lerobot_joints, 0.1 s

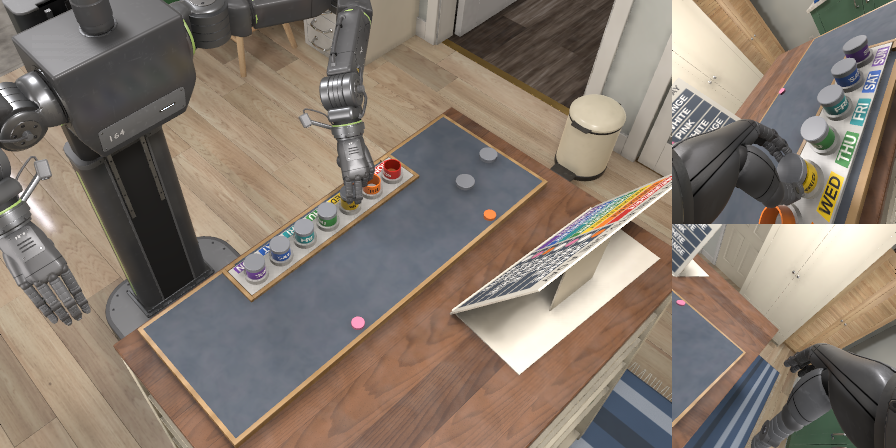R joints -7 120 25 115 101 -61 39, 472 -317 311, 0 0 -100, 100 0 0, 81, tips 13 -10 103, 18 89 104, 3 90 105, -11 90 102, -24 88 86. L joints 85 75 -96 125 65 -49 31, 463 239 77, 0 0 -100, -89 46 0, 33, tips 13 -15 104, 20 -61 105, 6 -61 105, -9 -36 47, -19 -36 43. Torso joints 727. Camera 1142 -370 1106, -48 40 -78, 67 74 -3
{"right_j1.pos": -7.4, "right_j2.pos": 119.8, "right_j3.pos": 25.1, "right_j4.pos": 114.6, "right_j5.pos": 101.2, "right_j6.pos": -61.0, "right_j7.pos": 39.2, "right_grip.pos": 100, "right_thumb_x.pos": 12.5, "right_thumb_y.pos": -10.4, "right_thumb_z.pos": 103.3, "right_index_x.pos": 17.7, "right_index_y.pos": 89.0, "right_index_z.pos": 104.3, "right_middle_x.pos": 3.3, "right_middle_y.pos": 89.6, "right_middle_z.pos": 105.3, "right_ring_x.pos": -10.5, "right_ring_y.pos": 89.9, "right_ring_z.pos": 102.2, "right_little_x.pos": -23.7, "right_little_y.pos": 87.8, "right_little_z.pos": 85.8, "left_j1.pos": 85.2, "left_j2.pos": 75.3, "left_j3.pos": -95.5, "left_j4.pos": 125.4, "left_j5.pos": 64.7, "left_j6.pos": -49.0, "left_j7.pos": 31.1, "left_grip.pos": 41, "left_thumb_x.pos": 12.7, "left_thumb_y.pos": -15.3, "left_thumb_z.pos": 104.3, "left_index_x.pos": 20.3, "left_index_y.pos": -61.0, "left_index_z.pos": 105.2, "left_middle_x.pos": 5.6, "left_middle_y.pos": -61.1, "left_middle_z.pos": 105.0, "left_ring_x.pos": -8.9, "left_ring_y.pos": -35.9, "left_ring_z.pos": 46.6, "left_little_x.pos": -18.5, "left_little_y.pos": -35.7, "left_little_z.pos": 42.5, "t1.pos": 727.5}

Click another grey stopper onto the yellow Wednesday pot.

{"right_j1.pos": -7.4, "right_j2.pos": 119.8, "right_j3.pos": 25.1, "right_j4.pos": 114.6, "right_j5.pos": 101.1, "right_j6.pos": -61.0, "right_j7.pos": 39.2, "right_grip.pos": 100, "right_thumb_x.pos": 12.5, "right_thumb_y.pos": -10.3, "right_thumb_z.pos": 103.3, "right_index_x.pos": 17.8, "right_index_y.pos": 89.0, "right_index_z.pos": 104.3, "right_middle_x.pos": 3.3, "right_middle_y.pos": 89.6, "right_middle_z.pos": 105.3, "right_ring_x.pos": -10.6, "right_ring_y.pos": 89.9, "right_ring_z.pos": 102.2, "right_little_x.pos": -23.7, "right_little_y.pos": 87.8, "right_little_z.pos": 85.8, "left_j1.pos": 84.6, "left_j2.pos": 75.1, "left_j3.pos": -96.4, "left_j4.pos": 125.1, "left_j5.pos": 63.5, "left_j6.pos": -48.0, "left_j7.pos": 31.6, "left_grip.pos": 23, "left_thumb_x.pos": 13.7, "left_thumb_y.pos": -33.5, "left_thumb_z.pos": 100.1, "left_index_x.pos": 18.9, "left_index_y.pos": -51.7, "left_index_z.pos": 103.3, "left_middle_x.pos": 5.3, "left_middle_y.pos": -51.6, "left_middle_z.pos": 102.2, "left_ring_x.pos": -9.0, "left_ring_y.pos": -36.0, "left_ring_z.pos": 46.4, "left_little_x.pos": -18.0, "left_little_y.pos": -35.2, "left_little_z.pos": 42.9, "t1.pos": 727.6}
